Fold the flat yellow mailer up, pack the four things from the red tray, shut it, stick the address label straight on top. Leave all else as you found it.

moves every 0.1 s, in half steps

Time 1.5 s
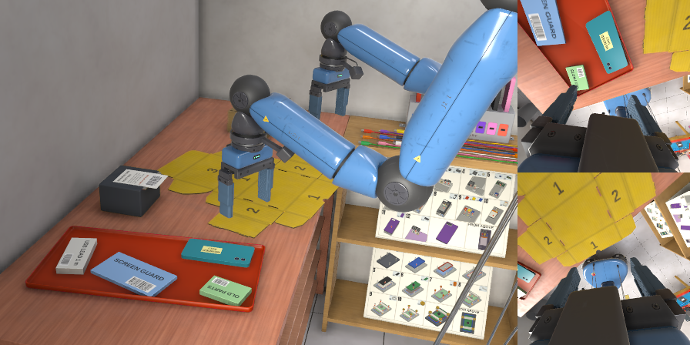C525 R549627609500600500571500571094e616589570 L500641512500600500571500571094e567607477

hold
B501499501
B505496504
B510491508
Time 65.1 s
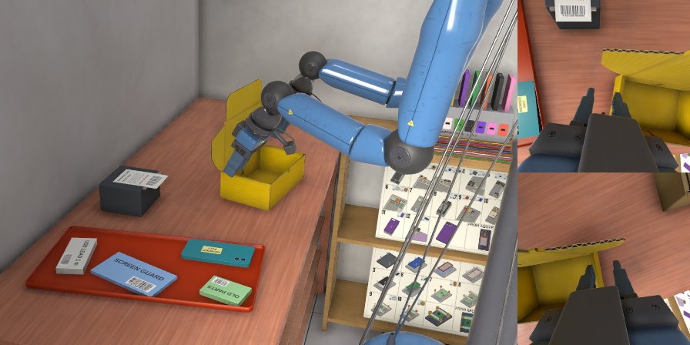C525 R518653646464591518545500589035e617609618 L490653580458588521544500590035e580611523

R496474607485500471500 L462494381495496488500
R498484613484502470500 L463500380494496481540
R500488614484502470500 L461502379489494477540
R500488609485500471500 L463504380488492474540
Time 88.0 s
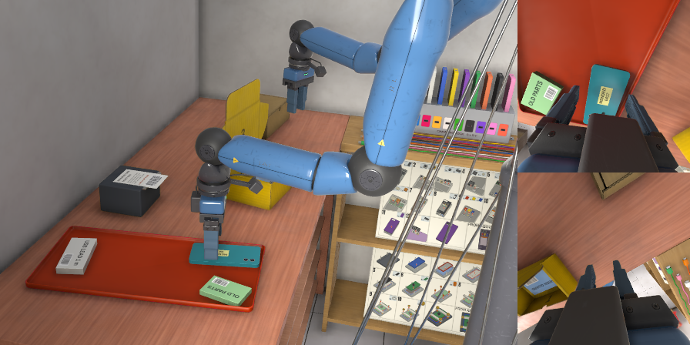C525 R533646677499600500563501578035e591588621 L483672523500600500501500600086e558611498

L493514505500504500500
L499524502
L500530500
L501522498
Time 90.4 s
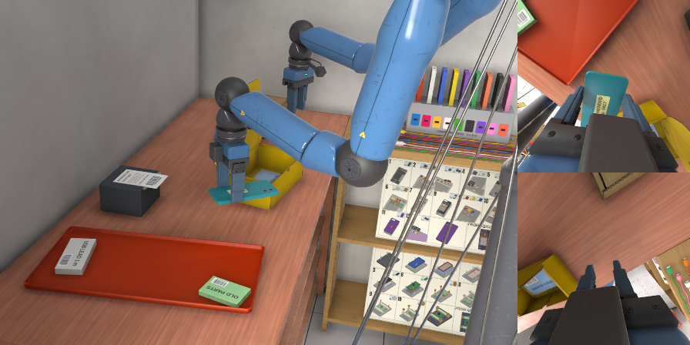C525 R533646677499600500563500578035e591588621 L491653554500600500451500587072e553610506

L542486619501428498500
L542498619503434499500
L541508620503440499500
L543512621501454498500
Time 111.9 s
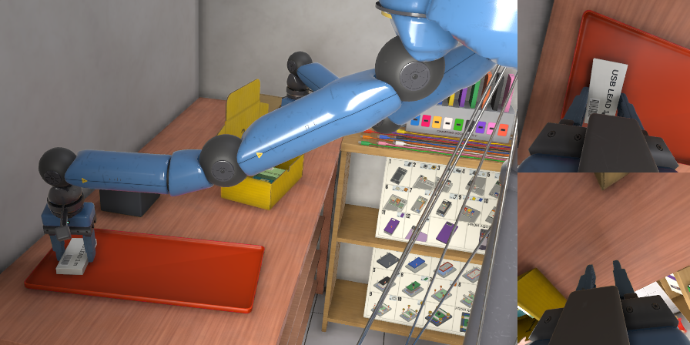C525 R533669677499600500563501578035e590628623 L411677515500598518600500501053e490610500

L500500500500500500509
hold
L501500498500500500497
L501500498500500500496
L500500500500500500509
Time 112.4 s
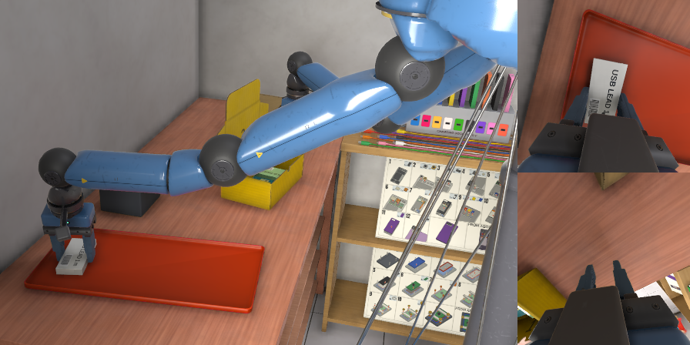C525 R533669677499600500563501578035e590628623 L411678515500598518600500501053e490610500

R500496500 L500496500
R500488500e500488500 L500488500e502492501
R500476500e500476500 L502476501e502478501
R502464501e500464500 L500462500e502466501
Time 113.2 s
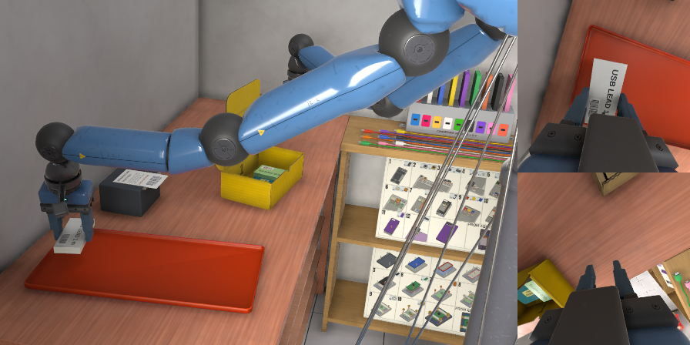C525 R533655677499600500563501578035e589616623 L411664515500598518600500501052e490600500

R500462500e500460500 L500462500e500460500
R500460500e500460500 L500458500e500460500
R500458500e500460500 L500456500e500462500
R502460501e500462500 L501460498e500462500
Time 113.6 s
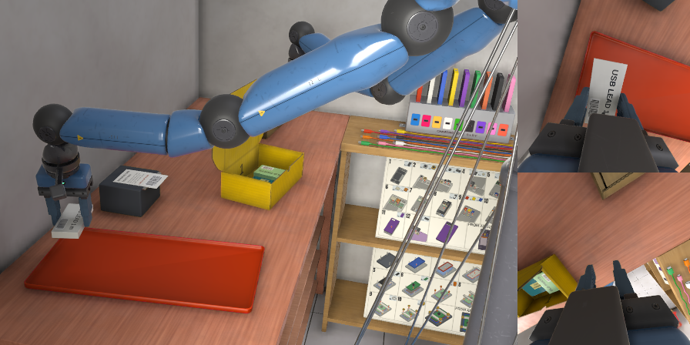C525 R533646677499600500563501578035e589608623 L410655515500598518600500501052e490591500

R502462501e500462500 L501462498e502462501
R500464500e501462498 L500464500e502462501
R501464498e501462498 L500464500e502462501
R501462498e501462498 L500460500e502462501
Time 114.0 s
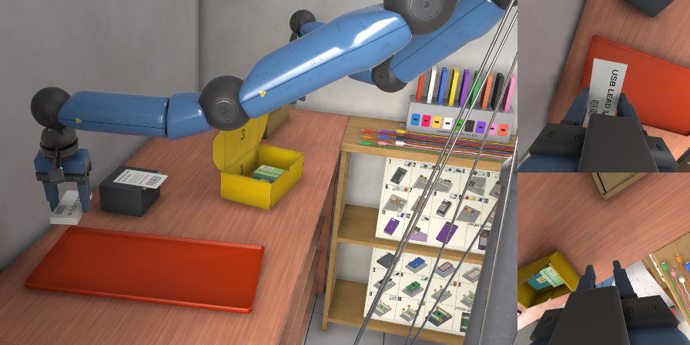C525 R533638677499600500563501578035e589599623 L410647515500598518600500501052e490583500

R500460500e500460500 L500460500e502462501
R500462500e500460500 L502462501e502462501
R500462500e500460500 L502462501e502462501
R500468500e501462498 L500466500e500460500
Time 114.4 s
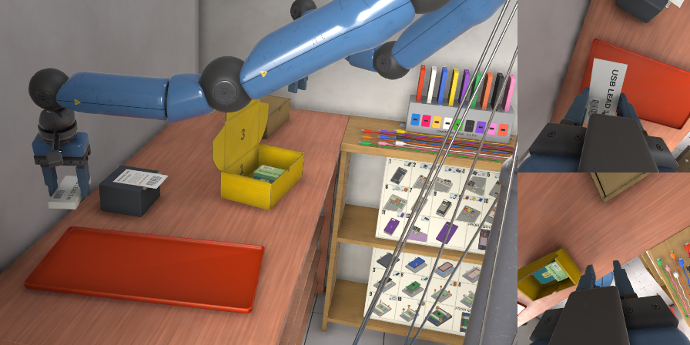C525 R533629677499600500563501578035e589590623 L411638515500598518600500501052e490574500

R500478500e503468499 L500476500e498464499
R503490499e503484499 Le500480500
hold
hold
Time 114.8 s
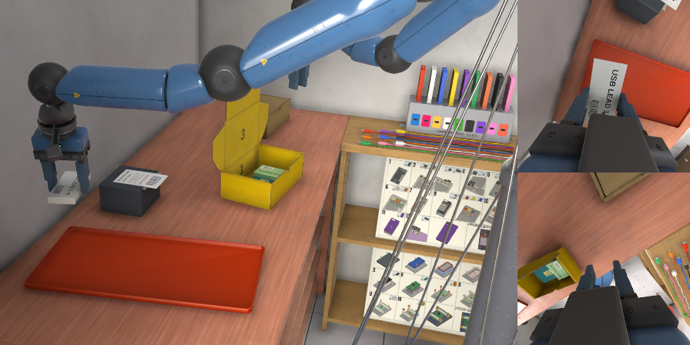C525 R534628677499600500563501578035e590586622 L411636515500598518600500501052e490569500

hold
hold
L525500512
L551502527500496500500
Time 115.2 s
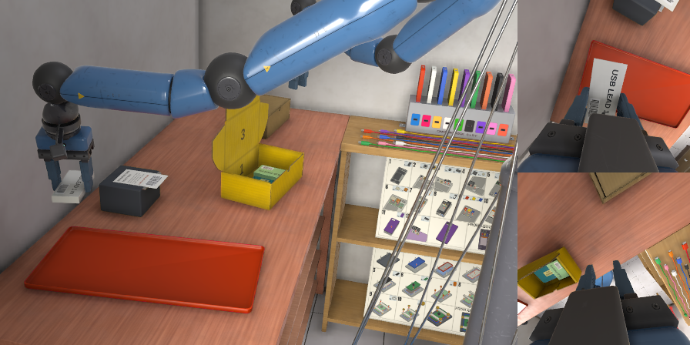C525 R533627677499600500563500578035e590587623 L412636516500598518600500501052e492572500

R500498500 L577508542500488500500
L590508553500482500500
L603510559500474500500
L608512562500464500500
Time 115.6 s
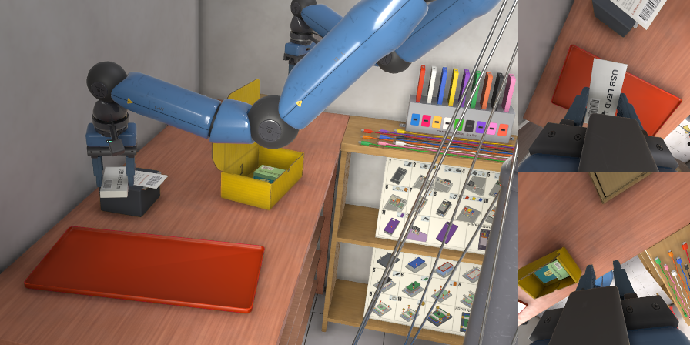C525 R533627677499600500563501578035e590586623 L434639529496599517598501519052e511592504

L611512563501458498500
L611512563501456498500
L611512563501454498500
L610512563501452498500
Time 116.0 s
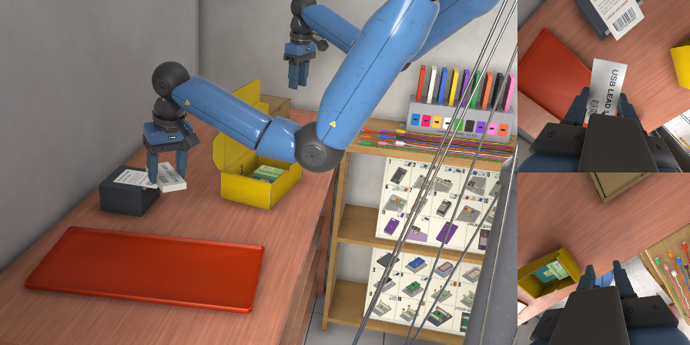C525 R533627677499600500563500578035e590586623 L455641541491598515588501547052e533604507

L610512563501450498500
L611512563501452498500
L608514566500454500500
L604514569500456500500
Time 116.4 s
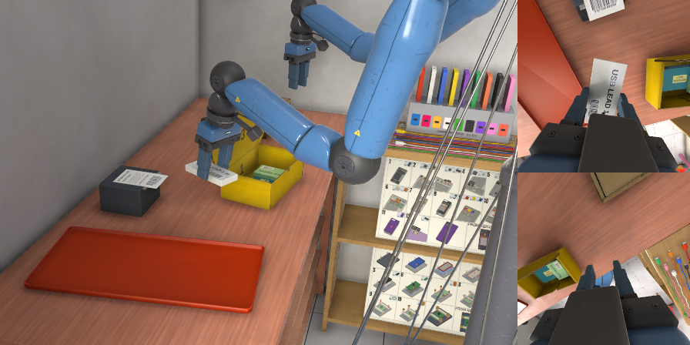C525 R533627677499600500563500578035e590586623 L482644557486598510562501578052e551610506

L594516577503460499500
L581520589503466499500
L570524603501474498500
L560524609501484498500
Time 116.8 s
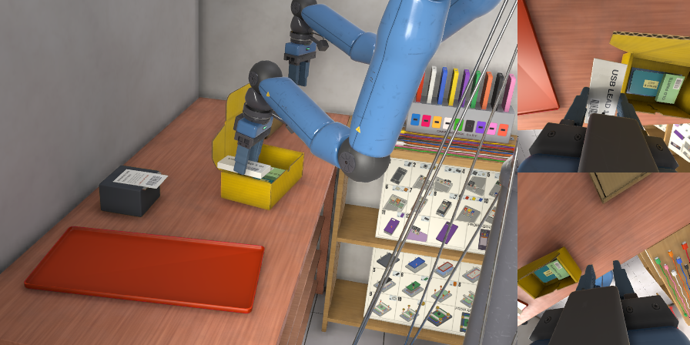C525 R533627677499600500563500578035e590586623 L499649578484598507542501591052e555610509

L548526612
L536528613
L527522595500500500500
L519514570
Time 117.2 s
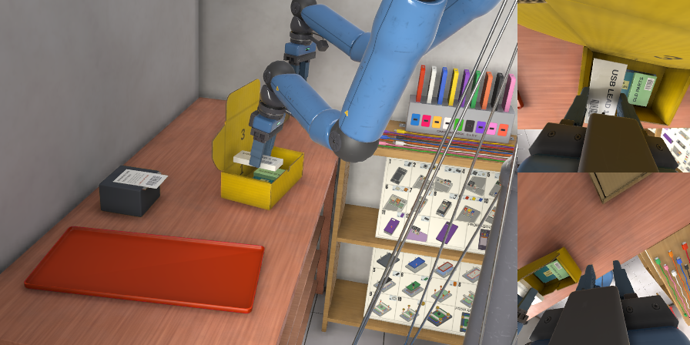C525 R533627677499600500563501578035e590586623 L507654600484598506541501591052e552606523

L509508540
L501502516503500499500
R501498498
hold
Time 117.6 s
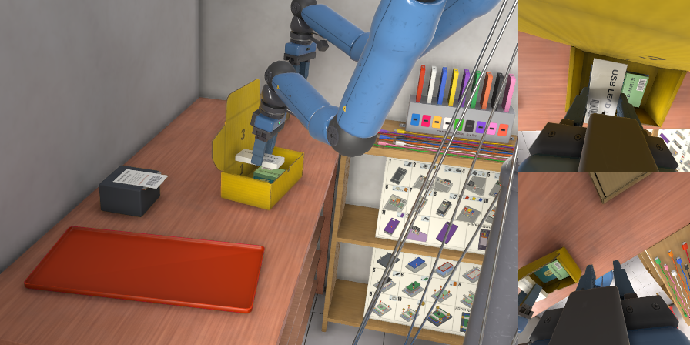C525 R533627677499600500563501578035e590586623 L508655603484598507540500591052e551604527

hold
hold
L494518504
L490540506
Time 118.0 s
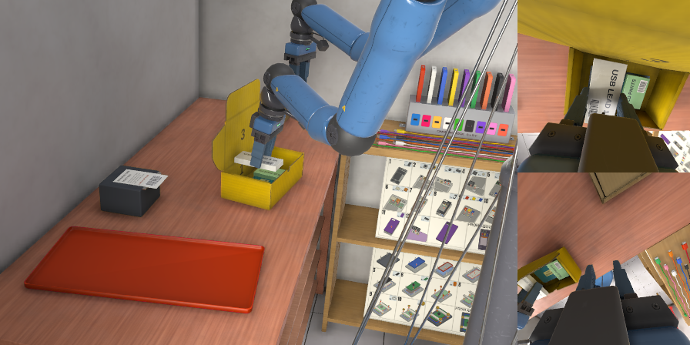C525 R533627677499600500563501578035e590586623 L507658603484598507540500591052e551604527

L492556503
L496562500
L500556500
L503542499
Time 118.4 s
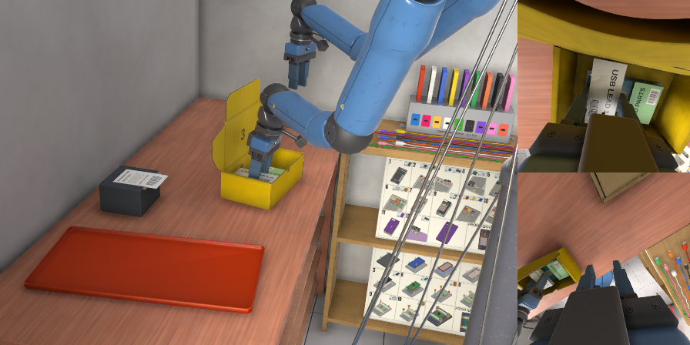C525 R533627677499600500563501578035e590586623 L506671604484598507540500591052e550604528

L501526498
L501512498500500500511
L500502500
hold
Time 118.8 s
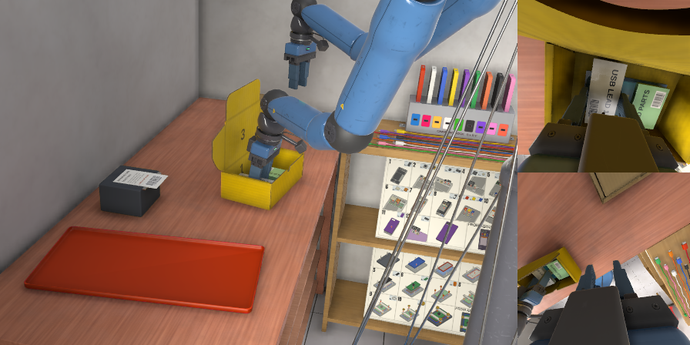C525 R533627677499600500563501578035e590586623 L506673604484598507540500591063e550604529

hold
L500496500
R500500496 L500476500
R500504487 L500452500
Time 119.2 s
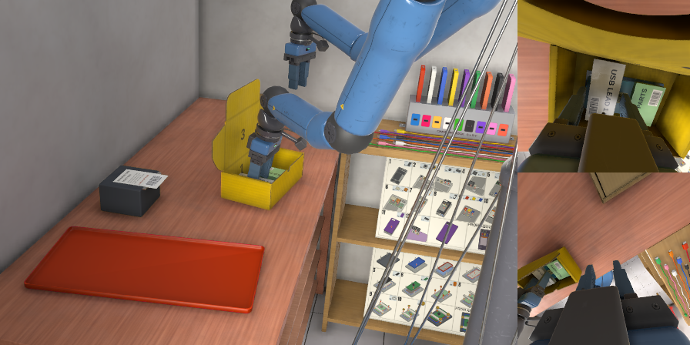C525 R533628677499600500563501578035e590587622 L506670604484598507540500591063e550604528

R496510462499492502500 L501432498500502500500
R491514440500480504500 L500418496500508500500
R488514438498458508500 L496406485504528502500
R484510450497438514500 L490404475505550503500
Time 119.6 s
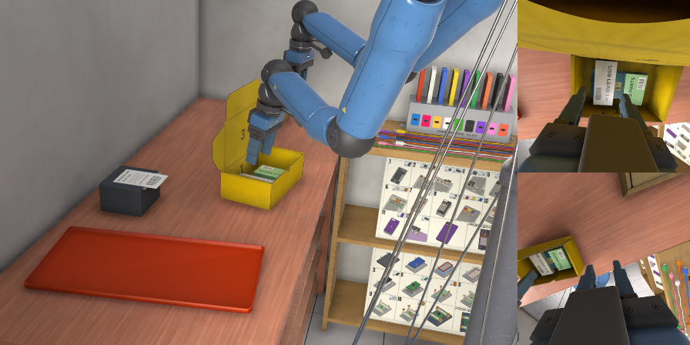C525 R532630666496600499549503587035e592592616 L506654603484598510550499587063e551605526

R478500463497428516500 L485418466505566503500
R474494472497426516500 L483432463507574504497
R471492481497424516500 L478444463508576502500
R470490488495424515500 L475450465508576502500
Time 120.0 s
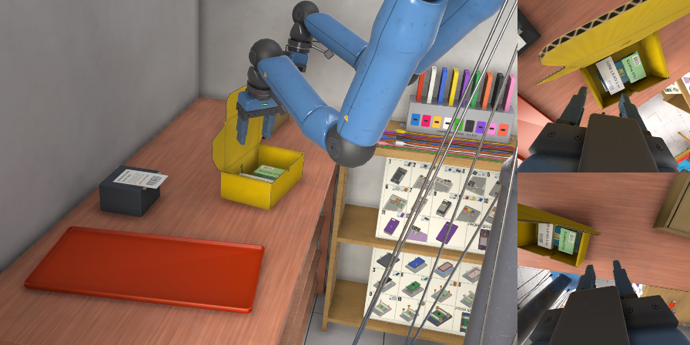C525 R526630659485598490486508599035e593593615 L501636594493597524590496543060e550607519

R469486491495424515500 L465458467507578504497
R469486491497424516500 L453464468509578504500
R467488490497424516500 L442468469509576504497
R463490489497426516500 L435474473507572504500
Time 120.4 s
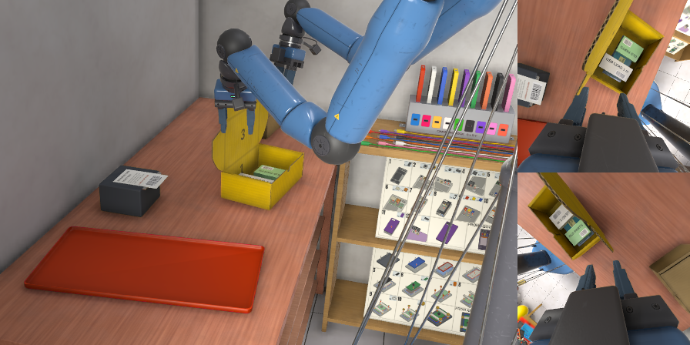C525 R518627657484596477433507574035e588588619 L490628587506595531599498486054e542605518

R458498486497428516500 L434490485505560503497
R457508483497434514500 L441504498505544503500
R469512487499458511500 L464508505502522501497
R480510490499480506500 L488506507
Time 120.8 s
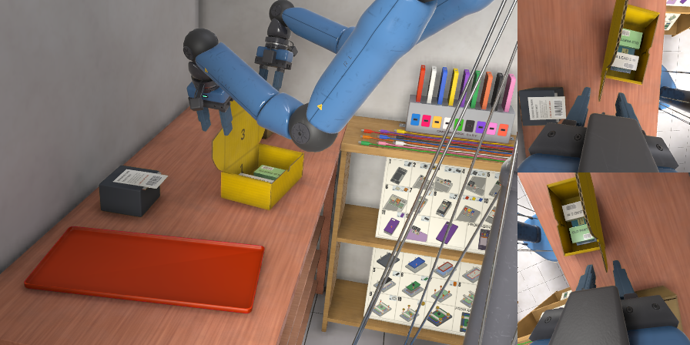C525 R510629654486594469409500542035e581580622 L480629586514594531591499459048e532600522

R494506495 L498502504501502503497
L503500499
R503498499 L503500499500498500497
hold
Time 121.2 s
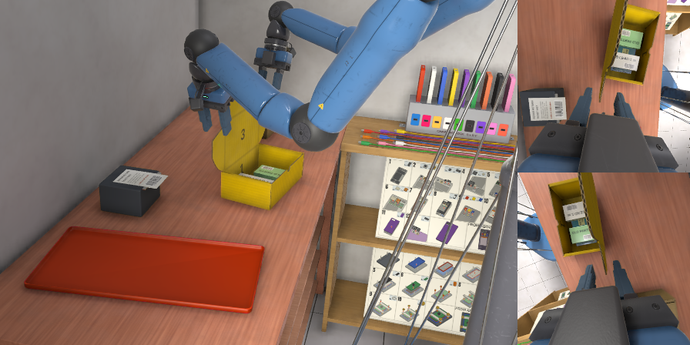C525 R510629654486594469409500541035e580579622 L480629586514594531591500459042e532600522

L500500500500500500497
hold
L500498500500500500497
hold
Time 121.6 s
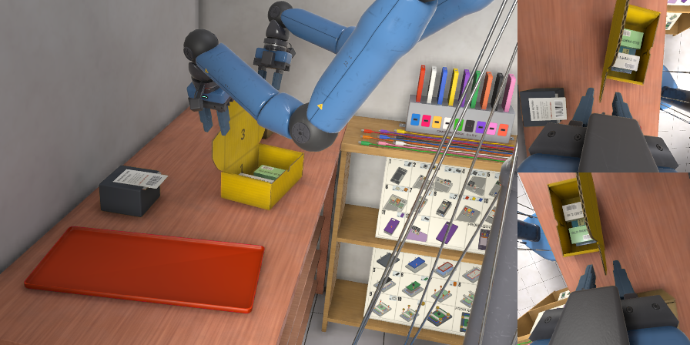C525 R510629654486594469409500541035e580579622 L480629587514594531591500459036e532600522

R502498501
hold
L500498500
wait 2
R498504499 L499504502
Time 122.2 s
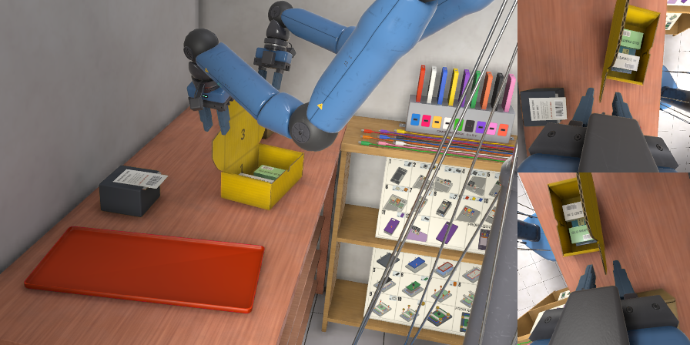C525 R510629654486594469409500541035e580579622 L480629587514594531591500459036e532600522

R497510496500500500487 L501510503500500500486
R495520491 L504520506
R495534488 L504534511
R494544486 L506544514
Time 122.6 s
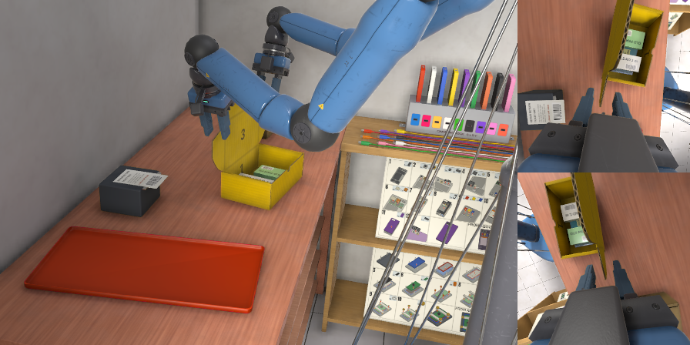C525 R509634652486594469409500541034e580579622 L480634588514594531591500459035e532600522

R494544484 L508544515
R496528489500500500478 L505528509500500500478
L501508503
hold
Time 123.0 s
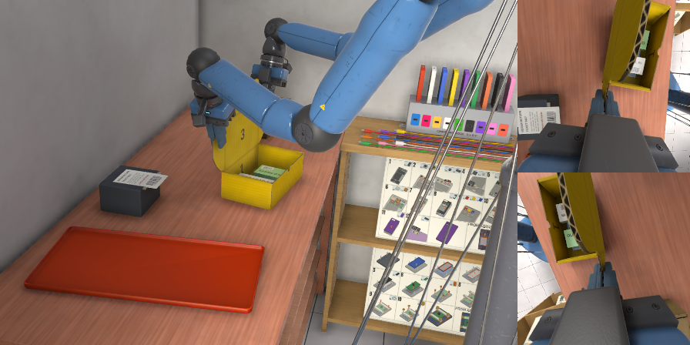C525 R508640650486594468409500541007e580580620 L481640590514594531591500459006e533601522

R501498498500504500500 L503498499502494501500
R507500495502530501500 L508498497501470503500
R513500491502558501500 L515498496501442503500
R519500485501572503500 L521498497502430501500
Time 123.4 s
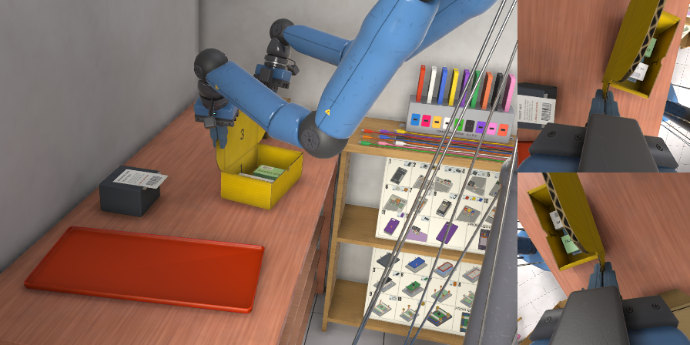C525 R509640650479594473420499560006e585587617 L482640590506594534598501481006e538604519

R518500482501574503500 L525500499504428502500
R514502480500572504500 L524500501505428504500
R511502481499572506500 L523500502505426504500
R510502480499572506500 L522502506506428505500
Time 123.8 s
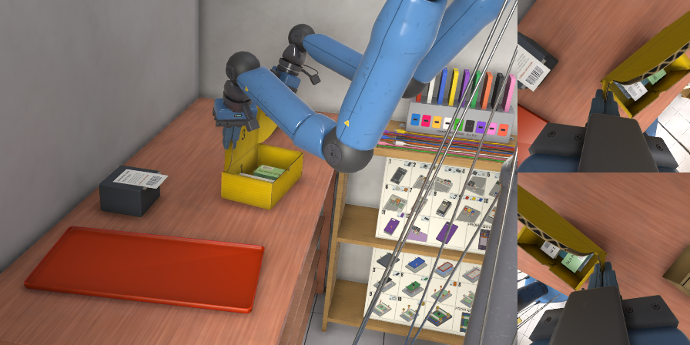C525 R512640646464593489464497593006e597599606 L488640590484593533593503536006e549608514

R509504478500574509500 L521504508508428506500
R509504478498572513500 L522504509512428508500
R509504478497570514500 L522504511513428506500
R506506478497564516500 L520506510514436507500
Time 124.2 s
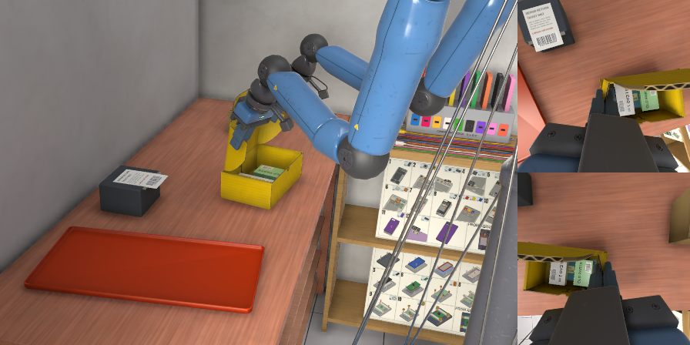C525 R514641642457590508512497599006e607606595 L492641591464590526565504575006e556609512

R507508481497556519500 L519508507516446512500
R512512484504534524500 L520512501517466520500
R520516487508510529500 L521516493516488526500
R523520489512500530500 L523520489514500527500
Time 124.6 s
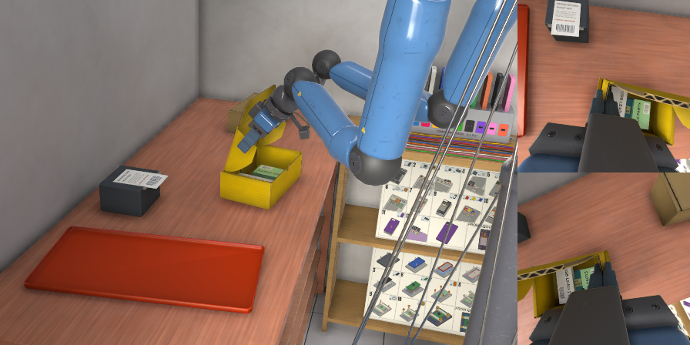C525 R517643638445579526544501590006e620610586 L496643592443579523537499593006e562611506

R522522491513498529500 L523522489513502529500
R520524492513498529500 L520524490513502529500
R517526493514498527500 L517526493513502529500
R516528494514498527500 L515528492511502528500
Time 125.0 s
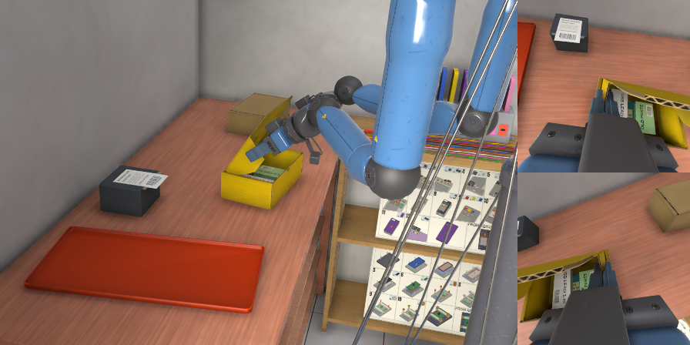C525 R521647636430563532543502590006e634612579 L500647590429563531538498592006e567612495

R514528494512498526500 L512528493510502525500
R511522496509498518500 L509522495506502519500
R508516497506500510500 L506516496504500511500
R503510499501500503500 L503510499503500504500
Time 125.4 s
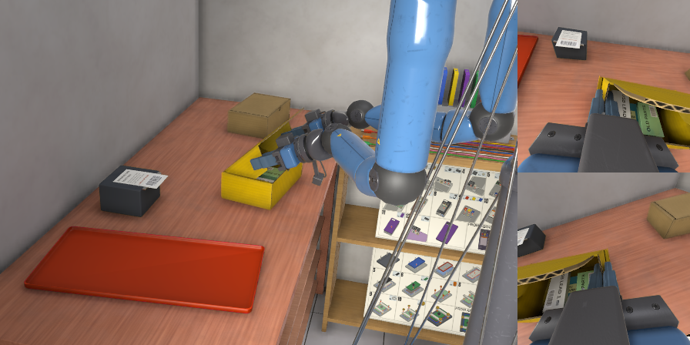C525 R523652635419546537542501591006e640611575 L503652589419546536540499592006e568612491

hold
hold
R500504500497500496518
hold
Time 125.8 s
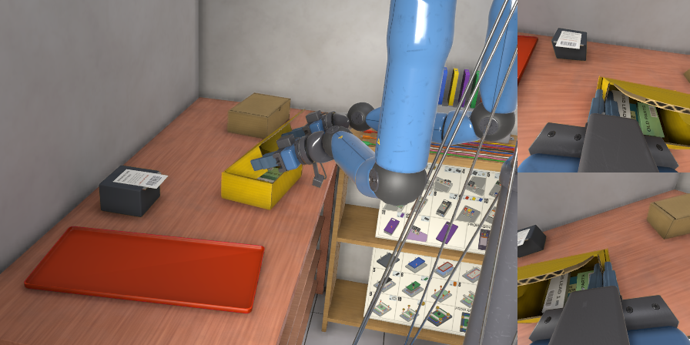C525 R524652635418544537542501591006e640611575 L503652589418544536540499592006e568612490

hold
hold
hold
hold
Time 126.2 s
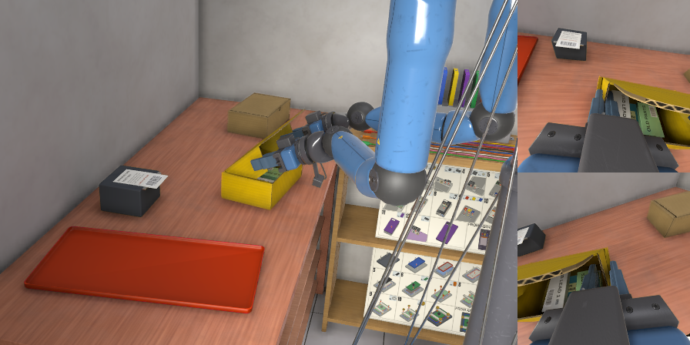C525 R524653635419546536542501591024e640611575 L503652589418544536540499592006e568612490

R500498500
R511492496
R522486491500498500500
R535480488
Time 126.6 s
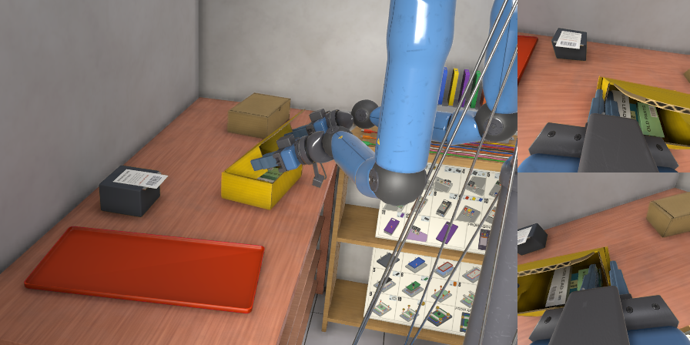C525 R526651634419546536541501591024e643611574 L503652589418544536540499592006e568612490

R546472493500496500500
R550458516503494499500
R548446539508492493500
R534430539524476478500
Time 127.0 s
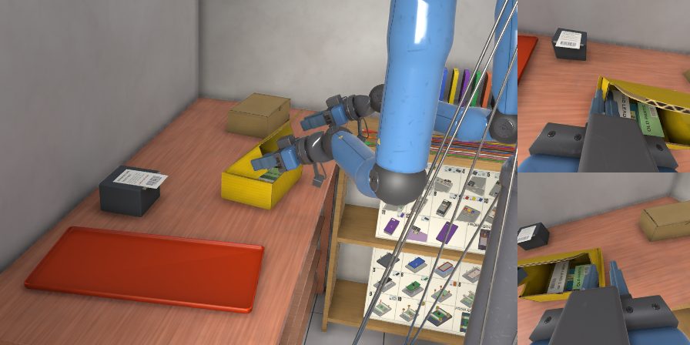C525 R538640638418548533535495594024e648610568 L503652589418544536540499592006e568612490

R517420524541456467500
R496422505549446459500
R479430488553444455540
R468440478556442454540
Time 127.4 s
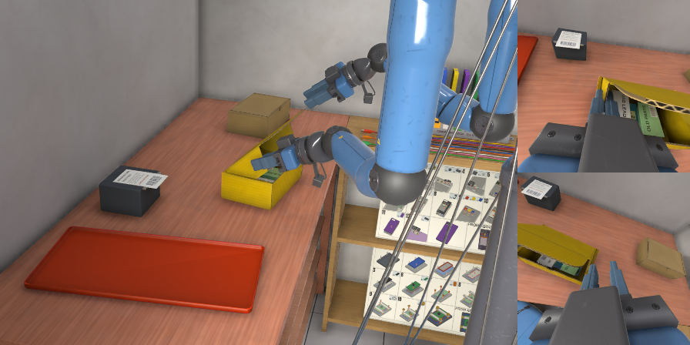C525 R536623638425562522488455589024e640611574 L503652589418544536540499592006e568612490

R460454472554442453540
R449472464553442455540
R437486456551444456540
R425494443546450460526
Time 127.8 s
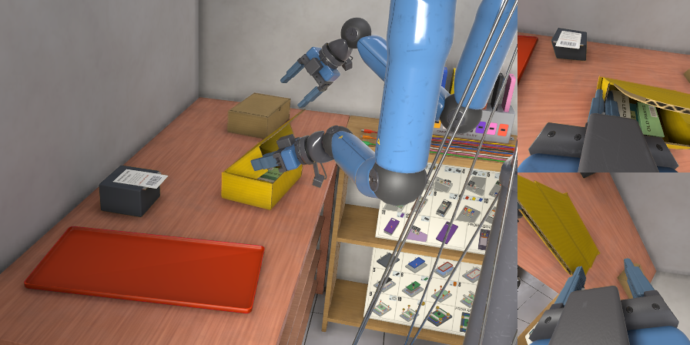C525 R524618629440577520438439550080e624611584 L503652589418544536540499592006e568612490

R421500435537460469500 L498504499499500497518
R442512432520478483500
R471520437507492495500
R492518458 L501502498
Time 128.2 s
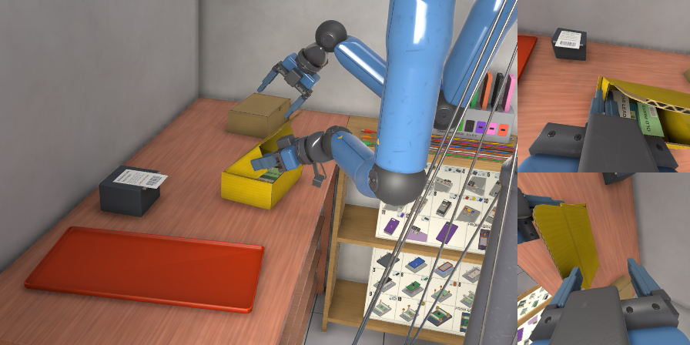C525 R514621615446581523425441531085e614609584 L503652589418544537540498592010e568612490

R501510480 L506500496
L522488491498498499500
L538480481498496499500
R500504500 L534478467498500499500
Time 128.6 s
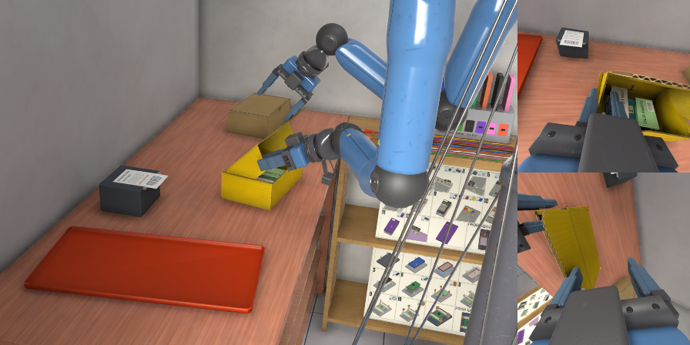C525 R514622613446581523425441531085e616609583 L509649586418545535539499592024e568611487

R503506499 L516482454498506499500
R511514496 L485490444493520496500
R517522493501500503500 L461498434489532495500
R517524493502500505500 L454500444489534495476
